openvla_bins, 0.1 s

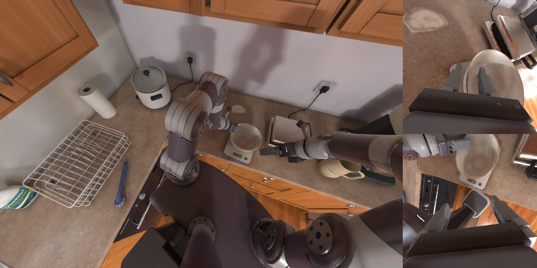R 304 76 574, -31 20 93, 95 1 31, 94. L 226 -47 856, 72 7 69, 57 50 -65, 39. Camera 820, 0 -49 -87

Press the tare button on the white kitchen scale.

126 133 141 136 130 127 239 119 125 117 128 128 128 106
